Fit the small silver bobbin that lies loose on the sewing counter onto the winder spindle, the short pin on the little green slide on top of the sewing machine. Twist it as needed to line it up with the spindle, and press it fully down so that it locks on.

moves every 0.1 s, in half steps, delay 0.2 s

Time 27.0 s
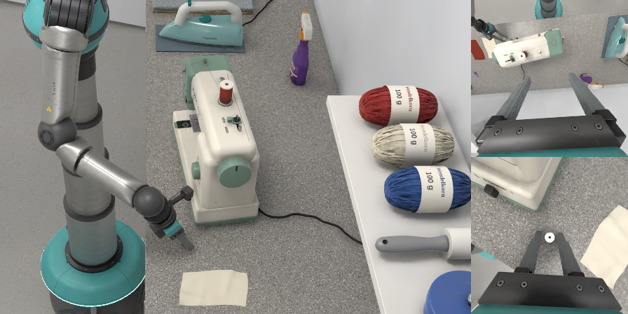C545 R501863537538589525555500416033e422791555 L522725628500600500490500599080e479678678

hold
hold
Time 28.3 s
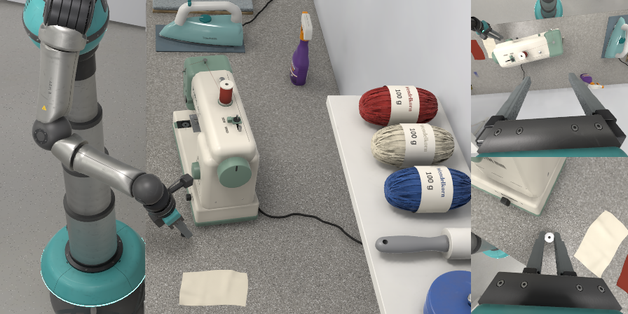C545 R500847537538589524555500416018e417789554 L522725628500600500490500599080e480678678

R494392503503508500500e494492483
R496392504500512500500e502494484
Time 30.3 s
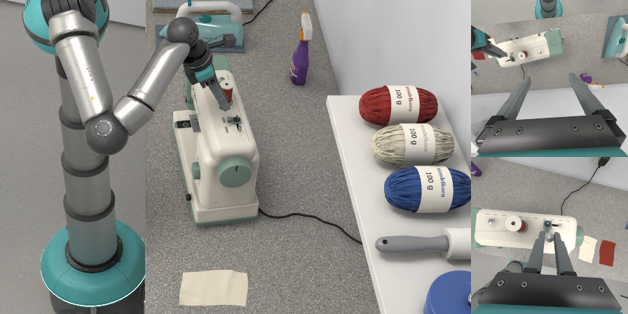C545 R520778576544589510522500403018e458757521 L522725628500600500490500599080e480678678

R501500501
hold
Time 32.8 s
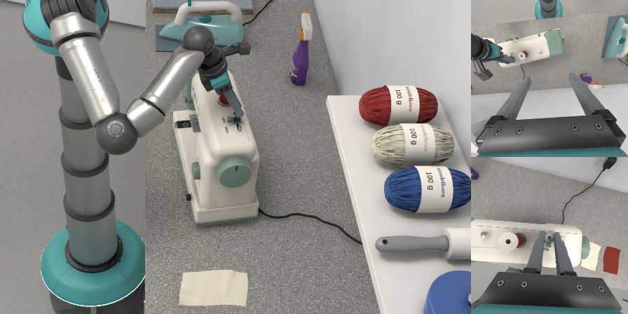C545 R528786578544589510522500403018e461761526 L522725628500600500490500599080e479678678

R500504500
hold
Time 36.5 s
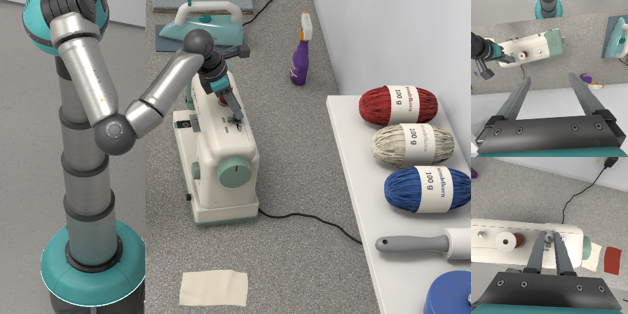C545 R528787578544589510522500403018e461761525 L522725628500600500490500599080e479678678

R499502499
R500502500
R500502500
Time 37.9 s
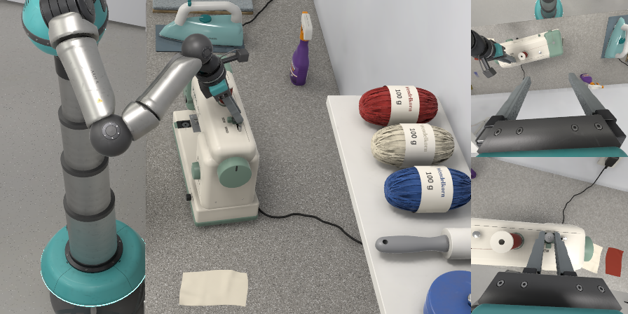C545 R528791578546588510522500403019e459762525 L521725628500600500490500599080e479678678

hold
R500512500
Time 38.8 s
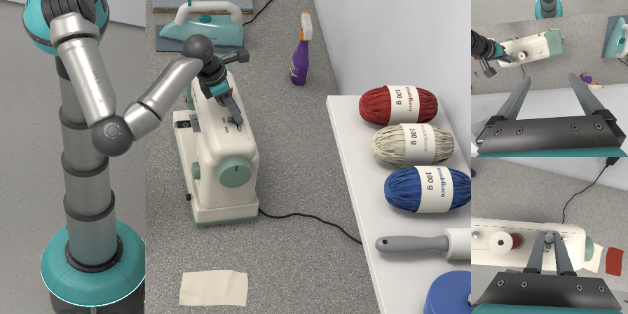C545 R528791578545589510522500403018e459762525 L522725628500600500490500599080e479678678

R497498500500500500513
hold
hold
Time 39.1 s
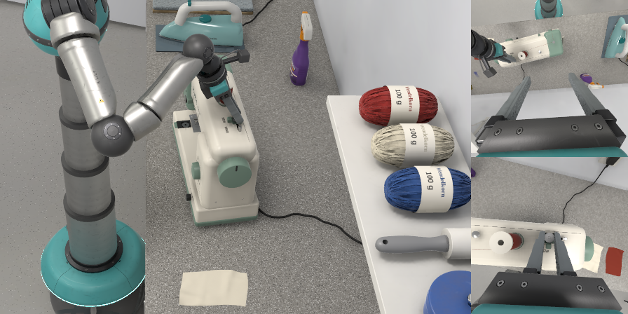C545 R528791578545589510522500403020e459762525 L522725628500600500490500599080e479678678

hold
R501494499
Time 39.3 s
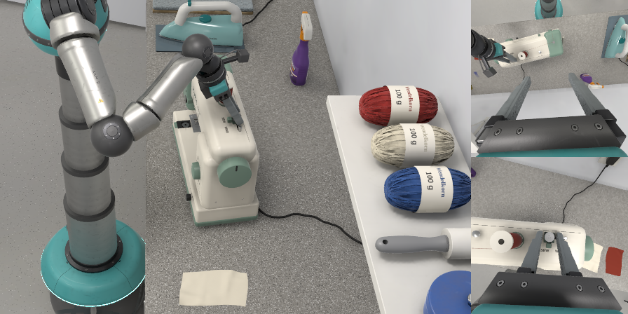C545 R528791578545589510522500403031e459762525 L522725627500600500490500599080e479678678

R499482499
R493466499500500500519
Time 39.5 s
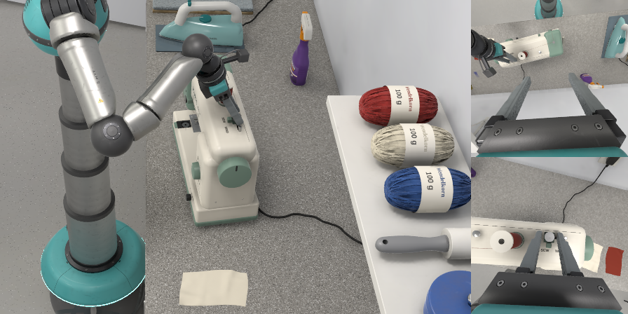C545 R528790578545589510522500403031e459762525 L522725628500600500490500599080e480678678

R483450497
R473438493
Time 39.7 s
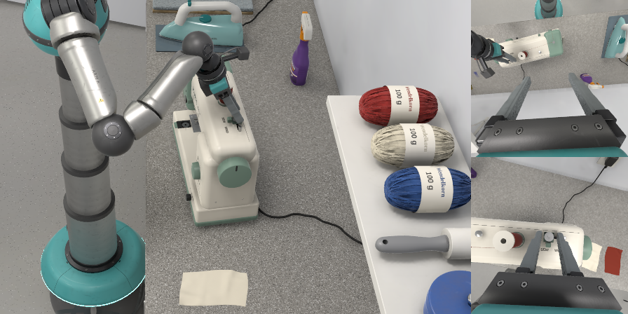C545 R527787578545589510522500403037e460761525 L522725627500600500490500599080e480678678

R463432491e504446470
R463440491e499432465
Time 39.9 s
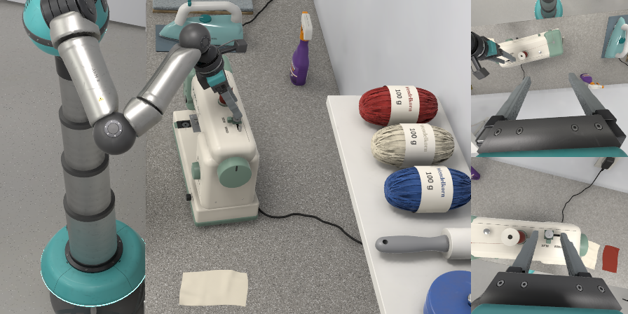C545 R524780577545589510522500403050e461758524 L522725628500600500490500599080e480678678

R472456494e497448475
R483472497
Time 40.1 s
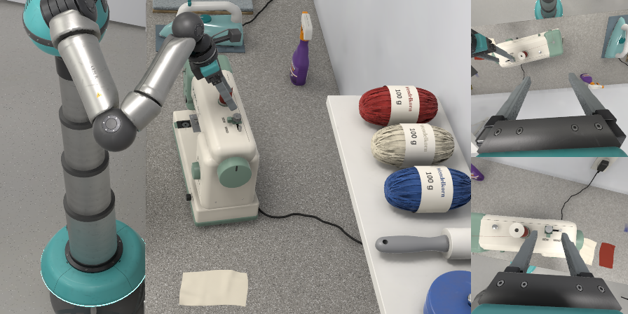C545 R521774577545589510522500403050e461754522 L522725628500600500490500599080e480678678

hold
hold
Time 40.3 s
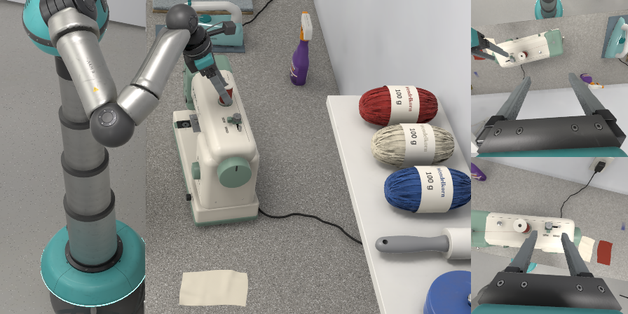C545 R518770576545589510522500403050e461748518 L522725627500600500490500599080e479678678

hold
hold
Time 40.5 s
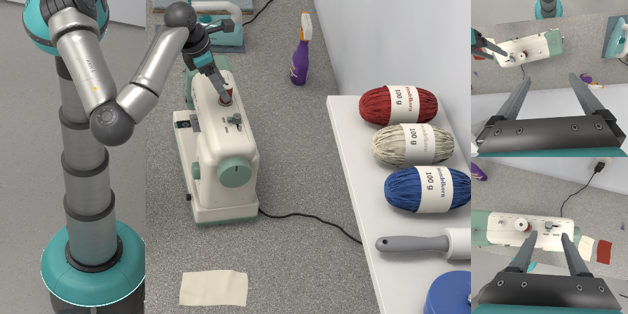C545 R518769576545589510522500403050e461747518 L522725628500600500490500599080e480678678

hold
hold
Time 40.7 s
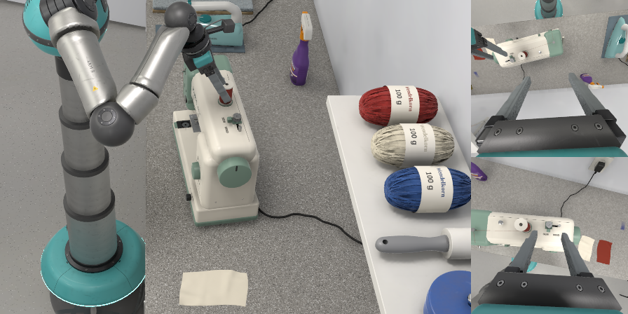C545 R518769576545589510522500403050e461747518 L522725627500600500490500599080e480678678

hold
hold
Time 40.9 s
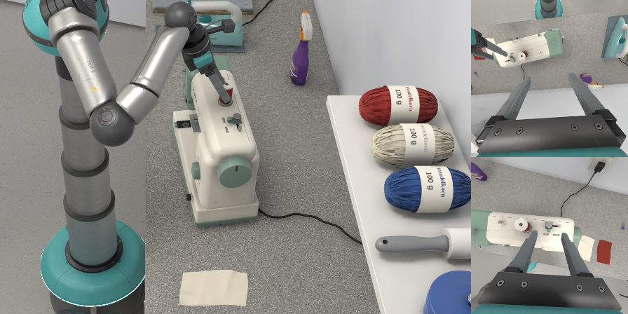C545 R518769576545589510522500403050e461747518 L522725628500600500490500599080e480678678

hold
hold
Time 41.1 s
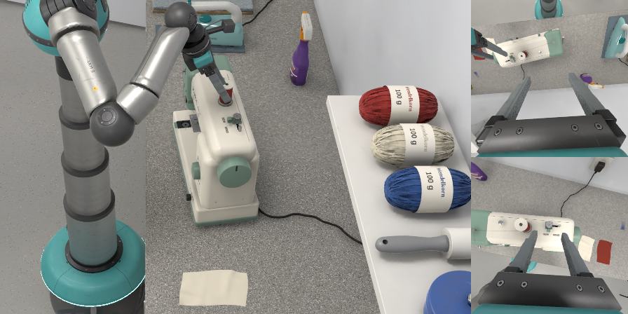C545 R518769576545589510522500403050e461747518 L522725627500600500490500599080e480678678

done
